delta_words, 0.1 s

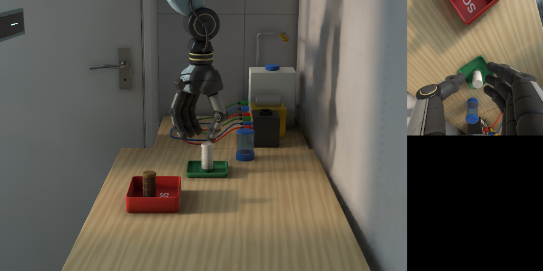R -7 460 1692, 0 100 0, -79 0 62, 43, tips 0 -34 176, 30 32 178, 0 32 178, -30 32 178. Base. Camera 585, 0 27 96, 100 0 0

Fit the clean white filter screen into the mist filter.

R right 18 down 3 away 34 ccw 3 open 1t500499500i500500500m500500500r500500500 B500500500
